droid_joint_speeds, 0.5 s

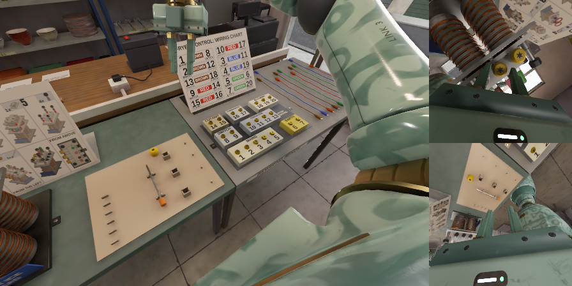R joints 121 32 -101 66 -97 130 35, 532 -194 326, -28 27 -92, -70 -72 0, 30. L joints 86 70 -97 52 -38 104 -11, 519 453 190, 30 -92 -26, 67 1 75, 41. Torso joints 293. Base. Camera 149 -42 518, 54 -35 -76, -54 -84 0

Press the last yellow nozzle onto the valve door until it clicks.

[0.00, 0.00, 0.00, 0.00, 0.00, 0.00, 0.00, 0.72, 0.28, 0.53, 0.13, 0.67, -0.44, 0.12, -0.10, 0.63, 0.000, 0.000, 0.000, 0.000]
